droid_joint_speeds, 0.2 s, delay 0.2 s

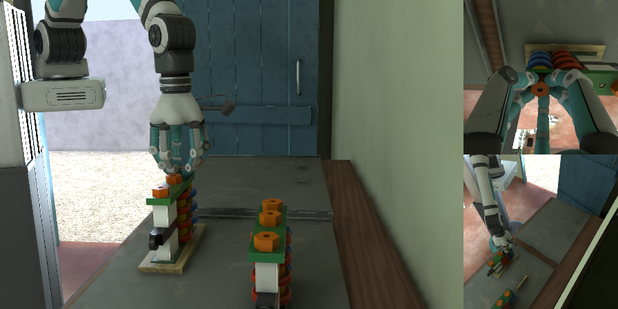R joints 64 41 93 0 45 102, 315 -520 151, 0 0 -100, -97 -24 0, 20, tips 0 -19 146, 18 -2 145, 13 11 145, -6 17 145, -19 0 145. Torso joints 771. Base. Camera 213 -1340 358, 24 95 -22, 97 -25 -3

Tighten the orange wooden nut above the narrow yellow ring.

[0.00, 0.02, -0.04, 0.00, 0.06, 0.12, 0.97, 0.000, 0.000, 0.000, 0.001, -0.009, 0.000, -0.005, 0.008, 0.004, -0.005, -0.001, 0.002, 0.001, -0.007, -0.002, 0.000, 0.000, 0.000, 0.00]
